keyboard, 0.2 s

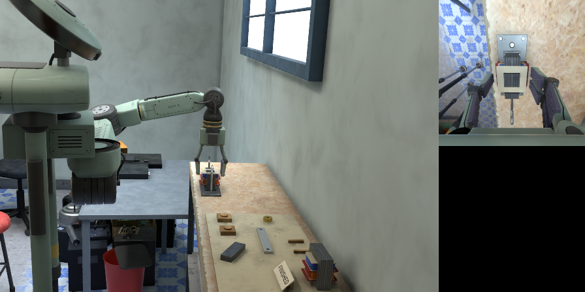R -8 464 1604, 0 100 0, 100 0 8, 70. Base. Camera 531, 1 23 97, 100 -5 0

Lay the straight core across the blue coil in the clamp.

> r9
